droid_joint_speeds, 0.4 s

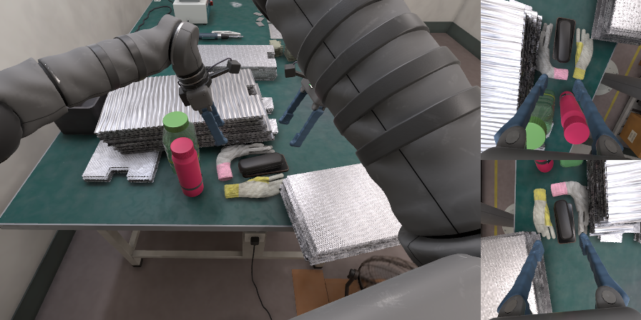R joints 116 -14 133 95 49 88 3, 540 -320 167, 4 37 -93, 100 -10 0, 80. L joints 91 2 -93 64 -105 90 -65, 581 -122 185, -4 -26 -97, -99 16 0, 56. Camera 94 -24 643, 62 -20 -76, -31 -95 0

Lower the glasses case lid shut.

done
